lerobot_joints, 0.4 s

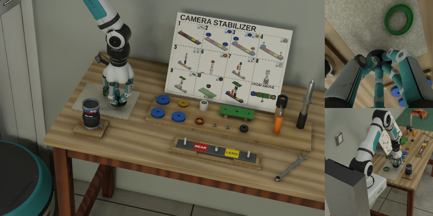R joints -10 54 92 1 34 -8, 621 104 850, 0 0 -100, 95 31 0, 11, tips 0 -12 147, 23 -7 147, 8 13 147, -8 11 147, -23 -7 146. Torso joints 776. Camera 1318 -1266 2001, -28 74 -61, 92 40 5
{"j1.pos": -10.3, "j2.pos": 54.4, "j3.pos": 91.7, "j4.pos": 0.6, "j5.pos": 33.6, "j6.pos": -8.4, "grip.pos": 7, "thumb_x.pos": 0.0, "thumb_y.pos": -12.1, "thumb_z.pos": 147.0, "index_x.pos": 22.9, "index_y.pos": -7.4, "index_z.pos": 146.8, "middle_x.pos": 8.3, "middle_y.pos": 12.5, "middle_z.pos": 147.2, "ring_x.pos": -7.7, "ring_y.pos": 11.5, "ring_z.pos": 146.8, "little_x.pos": -22.6, "little_y.pos": -7.3, "little_z.pos": 146.4, "t1.pos": 776.0}

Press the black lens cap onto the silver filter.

{"j1.pos": -5.5, "j2.pos": 43.8, "j3.pos": 98.3, "j4.pos": 0.5, "j5.pos": 37.8, "j6.pos": -13.1, "grip.pos": 0, "thumb_x.pos": 0.0, "thumb_y.pos": -6.9, "thumb_z.pos": 144.5, "index_x.pos": 16.7, "index_y.pos": -5.1, "index_z.pos": 144.3, "middle_x.pos": 4.7, "middle_y.pos": 6.3, "middle_z.pos": 143.5, "ring_x.pos": -4.3, "ring_y.pos": 6.6, "ring_z.pos": 143.6, "little_x.pos": -16.7, "little_y.pos": -6.2, "little_z.pos": 143.7, "t1.pos": 776.0}
